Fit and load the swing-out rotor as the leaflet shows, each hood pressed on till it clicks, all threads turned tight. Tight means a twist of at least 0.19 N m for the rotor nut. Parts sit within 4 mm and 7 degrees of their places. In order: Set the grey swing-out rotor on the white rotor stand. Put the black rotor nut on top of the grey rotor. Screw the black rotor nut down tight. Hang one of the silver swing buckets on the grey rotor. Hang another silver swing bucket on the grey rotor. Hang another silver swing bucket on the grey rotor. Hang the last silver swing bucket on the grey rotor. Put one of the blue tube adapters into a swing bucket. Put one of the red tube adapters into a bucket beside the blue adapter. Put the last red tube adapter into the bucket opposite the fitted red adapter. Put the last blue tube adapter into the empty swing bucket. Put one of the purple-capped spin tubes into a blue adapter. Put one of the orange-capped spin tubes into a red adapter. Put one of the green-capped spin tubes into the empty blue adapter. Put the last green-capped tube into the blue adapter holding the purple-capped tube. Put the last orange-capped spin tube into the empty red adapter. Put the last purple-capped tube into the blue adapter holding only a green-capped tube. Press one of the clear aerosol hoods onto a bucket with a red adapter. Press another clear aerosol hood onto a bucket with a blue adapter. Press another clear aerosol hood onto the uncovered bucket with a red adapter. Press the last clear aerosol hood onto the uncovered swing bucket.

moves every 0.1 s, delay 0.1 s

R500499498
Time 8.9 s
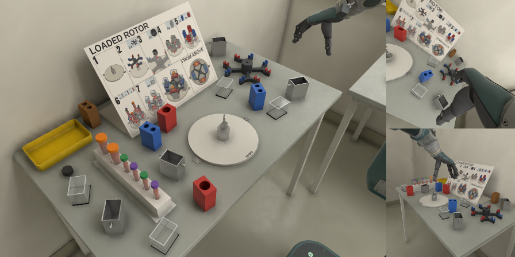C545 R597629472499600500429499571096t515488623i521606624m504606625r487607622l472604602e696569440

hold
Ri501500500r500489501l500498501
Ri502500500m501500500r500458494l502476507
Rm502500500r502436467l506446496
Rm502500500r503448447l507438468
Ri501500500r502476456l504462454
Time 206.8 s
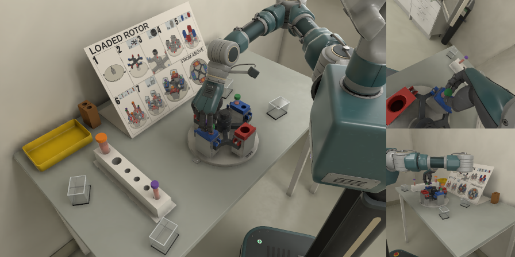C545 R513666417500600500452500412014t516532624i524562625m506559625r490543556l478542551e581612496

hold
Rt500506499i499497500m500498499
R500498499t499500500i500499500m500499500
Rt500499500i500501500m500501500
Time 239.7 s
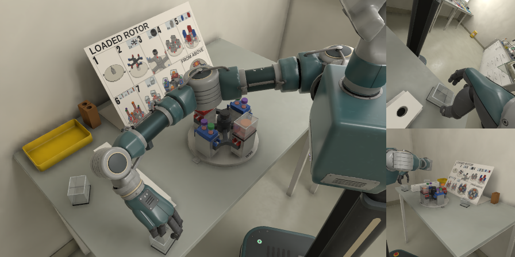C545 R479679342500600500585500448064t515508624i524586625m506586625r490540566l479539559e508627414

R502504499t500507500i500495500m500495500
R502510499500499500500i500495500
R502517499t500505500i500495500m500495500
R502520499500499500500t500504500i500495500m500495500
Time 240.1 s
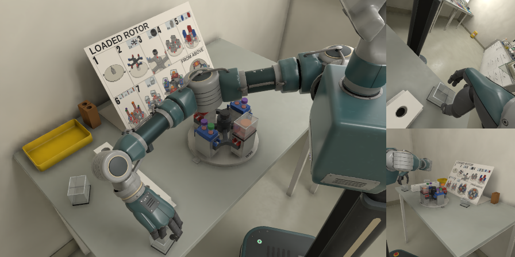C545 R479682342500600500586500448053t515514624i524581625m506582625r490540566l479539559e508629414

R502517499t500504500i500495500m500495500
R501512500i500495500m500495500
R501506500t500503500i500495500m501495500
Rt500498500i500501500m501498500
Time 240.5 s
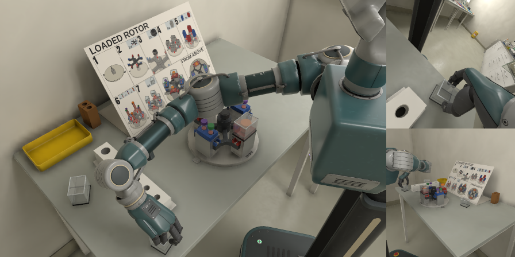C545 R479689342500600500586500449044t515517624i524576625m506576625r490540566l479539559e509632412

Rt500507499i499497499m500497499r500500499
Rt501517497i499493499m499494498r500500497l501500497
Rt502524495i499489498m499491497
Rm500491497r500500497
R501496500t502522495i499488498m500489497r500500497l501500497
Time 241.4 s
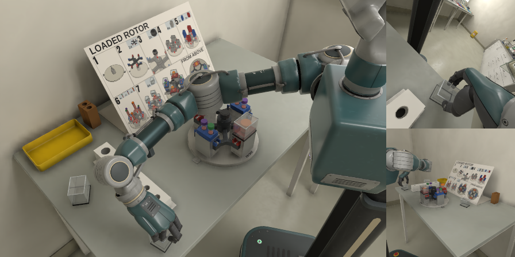C545 R479684342500600500585500447041t515519624i523575625m506575625r491540560l480539555e508630414

R506449514500520500500e501477539
R509451522500524500500r499501498l500501499e505477548
R513456528500526500500e511480554
R515462533500528499500e517483557
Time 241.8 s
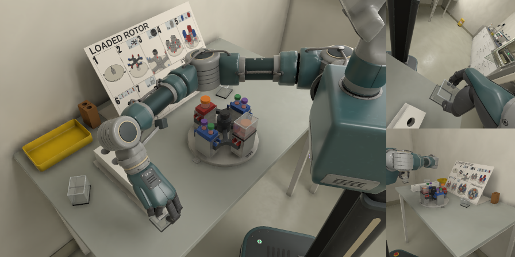C545 R481664348499600500567500426041t515519624i523575625m506575625r491540558l479540553e509621430

R516469537500529499500r500501499l500501499e524483560
R517475540500530499500e529484559
R518481542500530500500e535486557
R519486543500530499500t502523495r500502499l500501499e541488555
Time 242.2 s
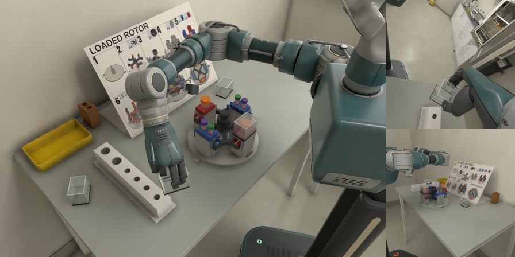C545 R488650364499600499530500405041t515519624i523575625m506575625r490541557l478541552e519613455

R519488543500530499500
R519493544501530499500
R519495545501529499500
R520497546501528499500
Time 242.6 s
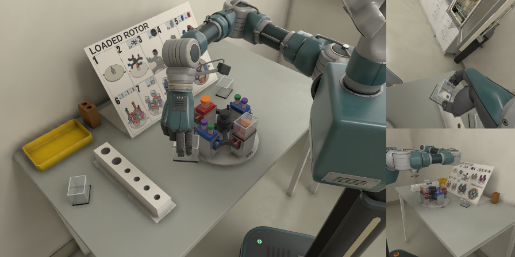C545 R496645383500600499486499401041t515519624i523575625m506575625r490543556l478542551e538608477

R520498547501528500500e560496533
R520500547500526500500e563498528
R520501547500522500500
R518505542501518499500
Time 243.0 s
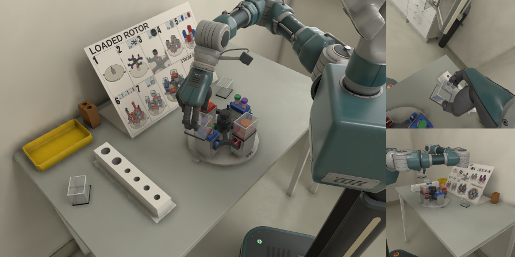C545 R504644404500600499448499415041t515519624i523575625m506575625r490543556l478542551e563607491

R514509534501513499500
R509512522501508500500
R505514509
R502512501500501500500
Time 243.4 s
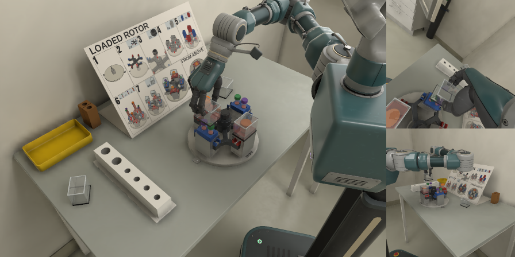C545 R510648419500600500432499427041t515519624i523575625m506575625r490543556l478542551e582609496

hold
hold
hold
hold
hold
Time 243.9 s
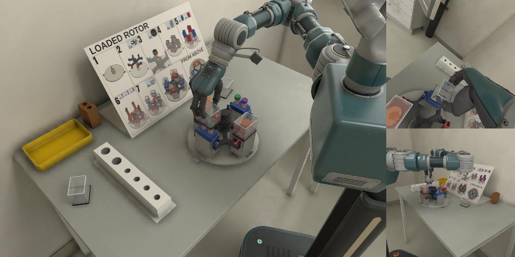C545 R510651420500600499431499428041t515519624i523575625m506575625r490543556l478542551e584610496

R500499498
hold
R500500498
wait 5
R501505499
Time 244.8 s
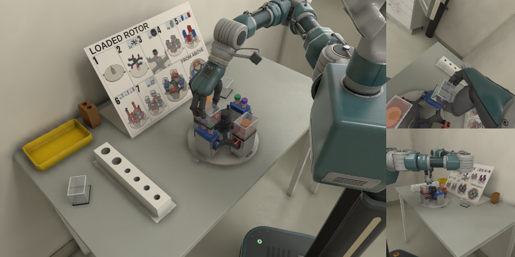C545 R510651419500600499431499428041t515519624i523575625m506575625r490543556l478542551e583610496

R501512499501501500500
R501519499
R501521499500500500500
R501518499
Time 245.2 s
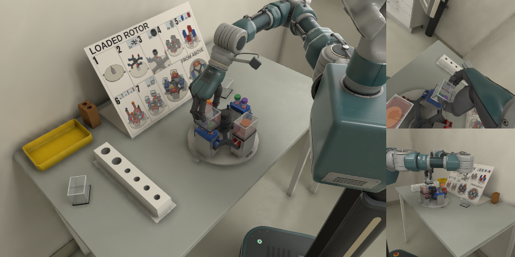C545 R510656419500600500430500428041t515519624i523575625m506575625r490543556l478542551e583612496

R501515499
R501511499
R500509499
R500505499
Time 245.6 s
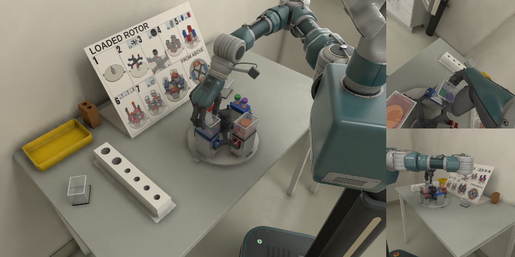C545 R510663420500600500431500428041t515519624i523575625m506575625r490543556l478542551e584614496

hold
hold
R501503499t502527492i499486497m499488497
R500506499t504541485i498479495m499481494l500500501
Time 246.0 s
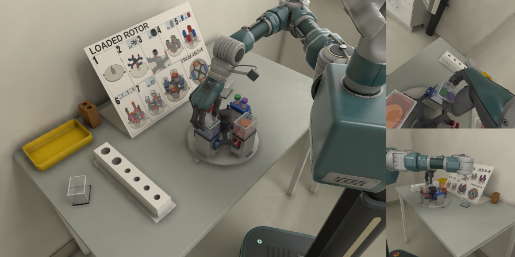C545 R510664420500600500431500428041t515519624i523575625m506575625r490543556l478542551e584614496

R500508499t505543483i498478494m499480493
R500510499t505543483i498476494m500478493
R500512500l501500500
R501513500
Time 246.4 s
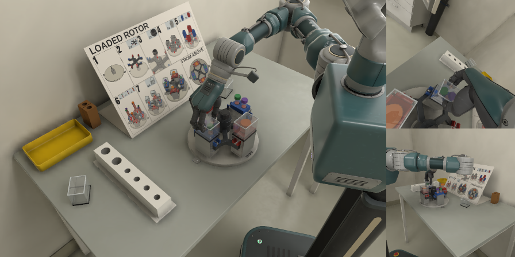C545 R510666420499600500431499428039t515520624i524575625m506575625r490543556l478542551e584615496

R501513500
R501512500
R501508499
R501503499
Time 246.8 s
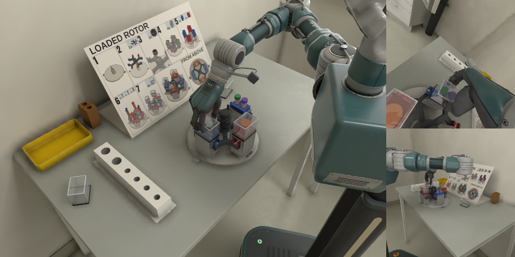C545 R510666420499600500430499428039t516520624i524575625m507574625r490543556l478542551e584615496

R501499499
R501496499
R501495499
R501493499
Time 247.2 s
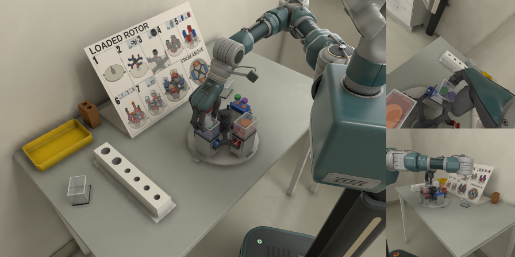C545 R510665420500600500431500428040t516520624i524574625m507574625r490543556l478542551e584615496

hold
hold
hold
hold
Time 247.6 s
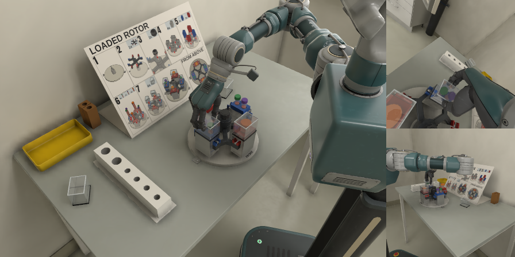C545 R510664420500600500431500428040t516520624i524574625m507574625r490543556l478542551e584614496

hold
hold
hold
R501500499
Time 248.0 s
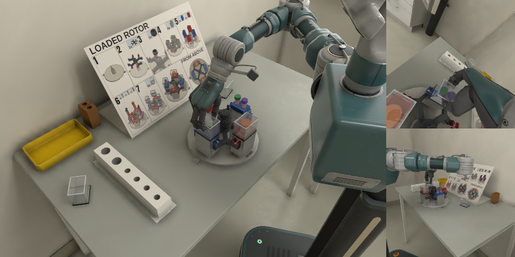C545 R510664420500600500431500428040t516520624i524574625m507574626r490543556l478542551e584614496

R501502499t503534489i498482496m499483494
R501502498t501512498i499494499m500494498e501497501
Rt500499500i500501500m500501500
Rt500499500i500501500
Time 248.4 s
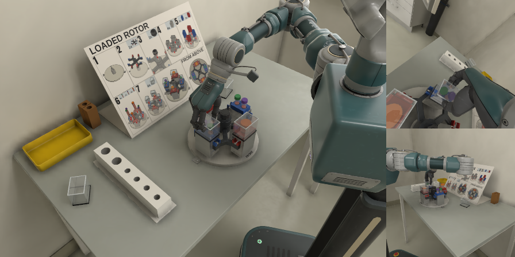C545 R510665420500600500431499428040t516519624i524574626m507574626r490543556l478542551e584614496

Rt500499500i500502500m500502500
Rt500499500i500502500m500502500
Rt500495500i500505500m500506500r500499501l500499501
Rt500493500i500507500m500507500r500497503l500500503
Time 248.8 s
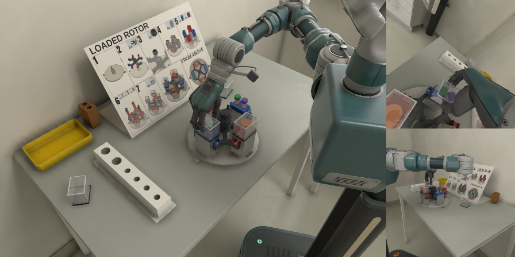C545 R510665420500600500431500428046t516516624i524577626m507577626r490543556l478542551e584613496

Rt499495500i500505500m500504500r500498506l500499504
Rt499498500i500501500r500499504l500499503
Rr500500503l501498505
R501499499t500501500r500500502l501498503
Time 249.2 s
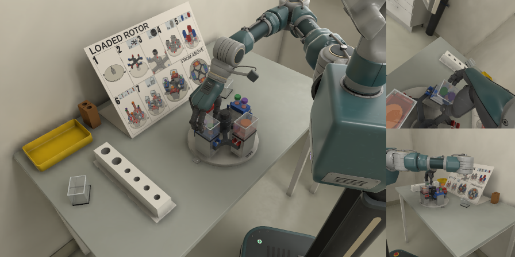C545 R510665420500600500431500428057t515511624i524583626m507582626r490540561l478541555e584614496

R500497499r500500502l501499503
R500491499r500500502l500500502
R501483500t500497500i499503500m500503500r500500502
R503475506t500492500i499509500m500508500r500500502l500500501
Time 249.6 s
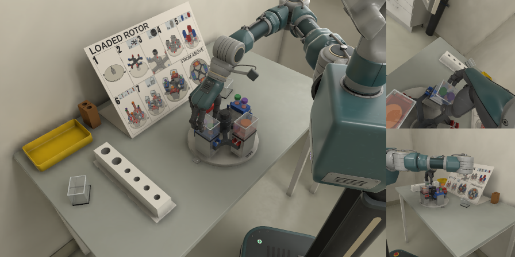C545 R510663420500600500431500428056t515511624i524582626m507582626r490540563l479539559e584613496

R505472515500499500500t500487500i500513500m500513500r500500502
R510477532500498500500
R514485548500497500500
R517493558500496500500
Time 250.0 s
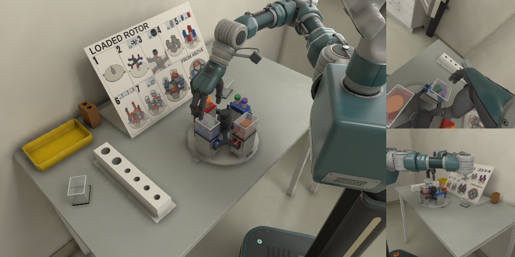C545 R512653427500600500432500427079t515500625i524594626m507594626r490540566l479539560e592611496

R517498561500495500500
R516501562501494500500
R516503561501494499500
R517506561500494499500
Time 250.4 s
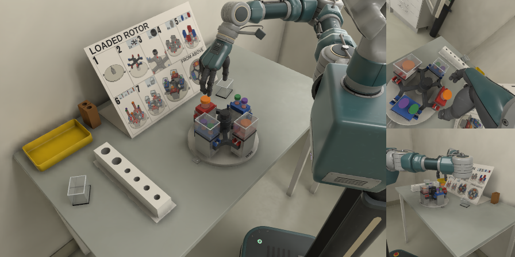C545 R519651453499600499437499423082t515498624i524595626m507596626r490540566l479539560e611612494

R517509561500494500500e516502496
R517514559501494500500e510503498
R516519557501495500500e504502500
R514528552501495500500e499500501
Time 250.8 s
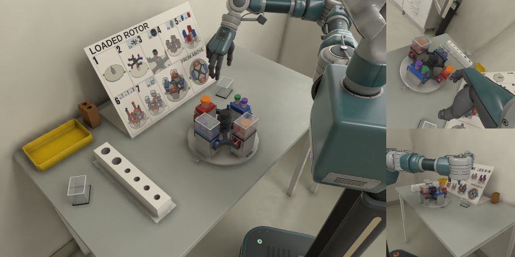C545 R526656480500600499443499418082t515498624i524595626m507596626r490540566l479539560e618612492

R513536546501496500500e494500503
R509540531501496500500e492501502
R506538518
R502529507
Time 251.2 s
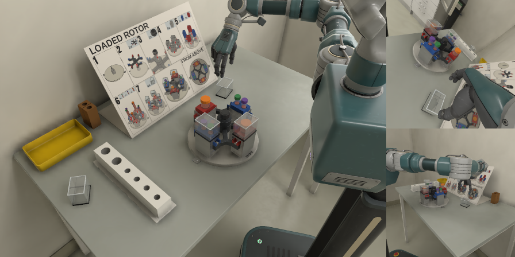C545 R531670499500600499448499414083t515498624i524595626m507596626r490540566l479539560e616612493

R501519501501499500500
R501509499
hold
hold
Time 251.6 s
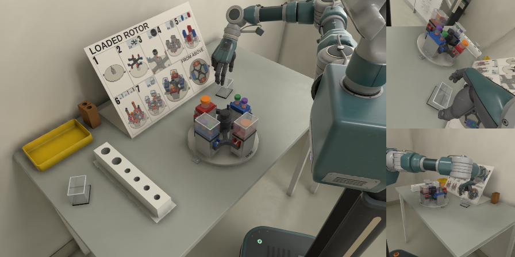C545 R532680502500600500450500413083t515498624i524595626m507596626r490540566l479539560e614613493

R500499498
hold
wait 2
R500504498t500505500i500496500m499496500
R500510497500501500500
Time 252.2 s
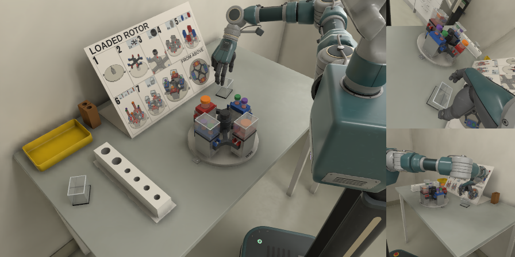C545 R532679502500600500450500413083t515498624i524595626m507596626r490540566l479539560e614613493

R500517497t500505500m500496500
R500520498t500504500i500496500m500495500
R500517498t500504500m500495500
R501512499t500504500i500496500m500495500
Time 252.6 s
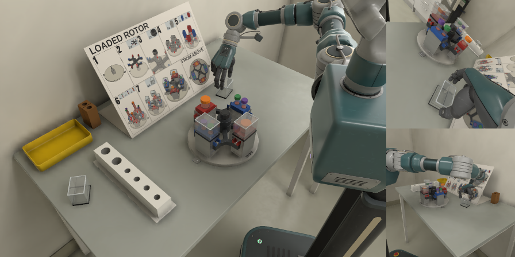C545 R531687501500600500449500414071t515504624i524590626m506590626r490540566l479539560e612613494

Rt500504500i500496500m500495500
R501501499t500504500i500496500m500495500
Rt500504500i500496500m500495500
Rt500499500i500496500m500500499
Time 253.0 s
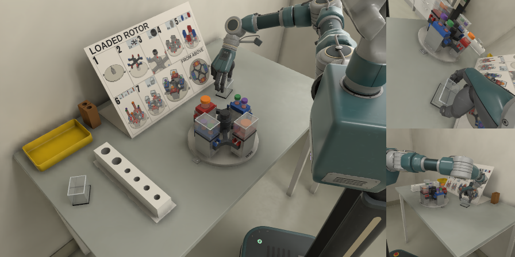C545 R532689501500600500449500414062t515508624i524585626m506585626r490540566l479539560e611614494

Ri500501500
Rt500509500i499498500m500496499r500500499l500500499
R500497498t501519499i499494500m500491499r500500497l500500497
R500490498t501525497i499488499m500487498l501500497
R501481499r500500497
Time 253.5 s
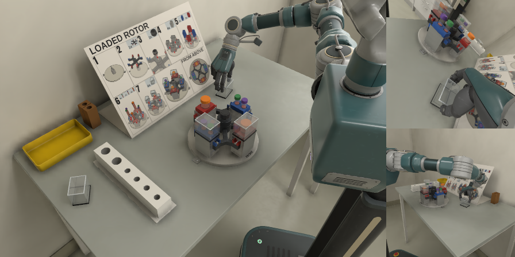C545 R531689501500600500449500414060t515510625i523584626m506584625r490540564l478539558e612614494

R501467498500501500500t501523497i499487499m500486498r500500497l501501498
R499454496500503500500l501500498
R497445492500504500500r500500497l500500498
R495441486500505500500r500500497l500500498
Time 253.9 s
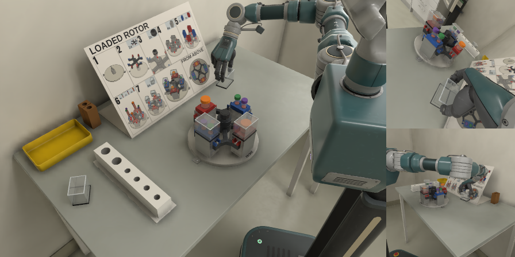C545 R531673500500600500447500415059t515510625i523583626m506583625r491540561l479540555e615612493

R492442478500506500500
R488447470500506500500t501524497i499489499r499501498l500501498
R483458459500506500500
R479470450500506499500
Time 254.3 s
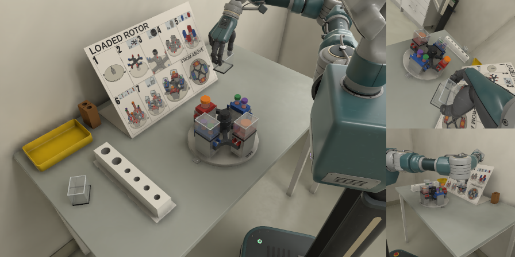C545 R527650490499600500440499420059t515510625i523583626m506583625r490540558l479540553e618611492

R477484443500506499500r500501498l500501499
R476495442500506500500
R477501443500506501500
R479503447499505500500t500524497r500502499l500501499
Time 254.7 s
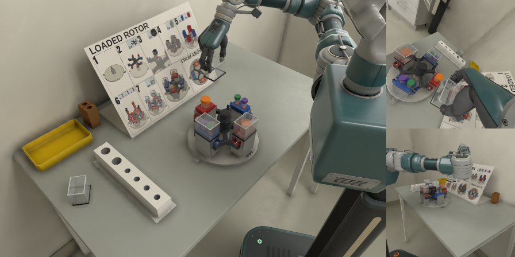C545 R517644467500600501433501426059t515510625i523583626m506583625r490541556l478541552e611611494

R483506457499503500500e479499504
R488510469499502501500e485498502
R494513482e494500501
R499513493
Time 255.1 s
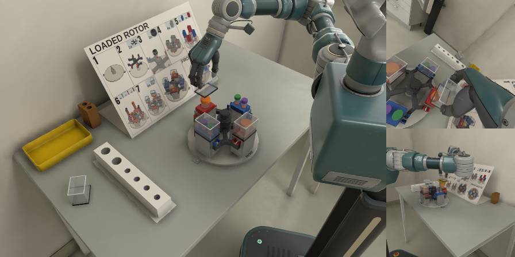C545 R510648451500600500430500429059t515510625i523583626m506583625r490543556l478542551e602611496

R501508499500500500500
hold
hold
hold
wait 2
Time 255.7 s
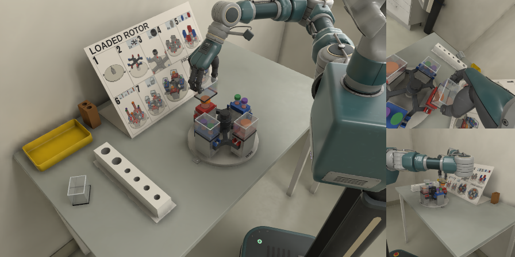C545 R510651450500600500430500429059t515510625i523583626m506583625r490543556l478542551e601612496

hold
R500506498
R500513497
R500520498
R500522498
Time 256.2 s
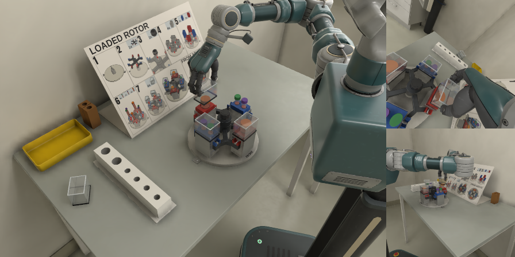C545 R509655450500600500430500429059t515510625i523583626m506583625r490543556l478542551e601612496

R501520499
R501515499
R501511499
R501509498
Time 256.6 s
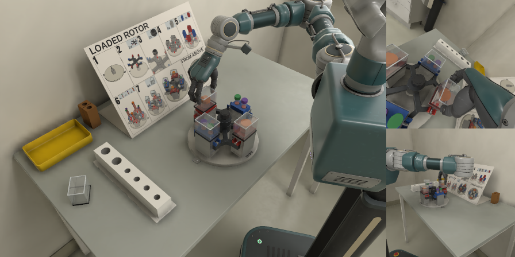C545 R509663450500600499430500429059t515510625i523583626m506583625r490543556l478542551e601613496

R501505498
hold
R501500499
hold
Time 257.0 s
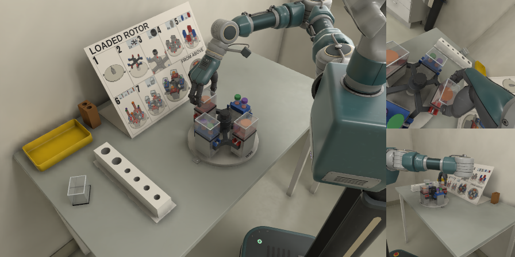C545 R509665450500600500430500429059t515510625i523583626m506583625r490543556l478542551e602613496

Rt502524497i500489499m499487497
R500501499t503536492i499483498m499481495r500500501
R500504499t504545487i499478496m499476493
R501507499t504546487i499477496
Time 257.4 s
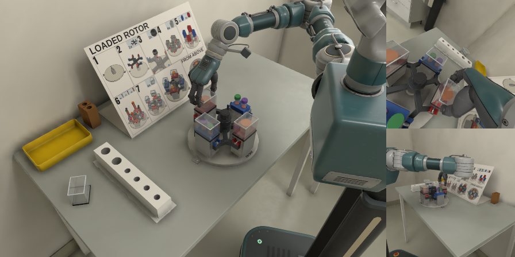C545 R509665450500600500430500429058t515510625i524583626m506583625r490543556l478542551e602613496

R501509498t504547486i498476496m499475493r499500500
R501511498i498477496
R501513499
R501514499
